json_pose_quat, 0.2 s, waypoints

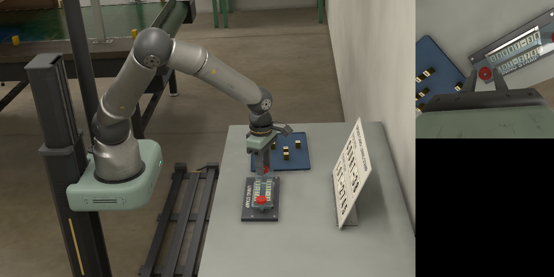R 495 -12 61, 0 0 -100, -41 -91 0, 37. Base. Camera 596 -1552 977, -15 87 -46, 99 12 -9
{"arm": {"position": [0.495, -0.012, 0.061], "rotation": [0.001, 0.977, -0.212, 0.002], "gripper": 0.037}, "base": [0.000, 0.000, 0.000]}

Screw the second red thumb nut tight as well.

{"arm": {"position": [0.496, -0.012, 0.061], "rotation": [0.002, 1.000, 0.019, 0.001]}}
